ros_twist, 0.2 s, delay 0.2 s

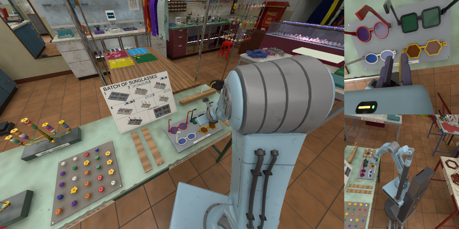R 482 144 115, 34 33 -88, 70 -72 0, 19. Base. Head 15 46. Camera 18 205 612, 67 18 -72, 26 -97 0

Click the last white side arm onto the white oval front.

twist: {linear: {x: 0.000, y: -0.023, z: 0.032}, angular: {x: 0.00, y: 0.00, z: 0.00}}
gripper: {position: 0.019}
cmd_vel: {linear: {x: 0.000, y: 0.000}, angular: {z: 0.00}}
head: {pan: 0.00, tilt: 0.00}
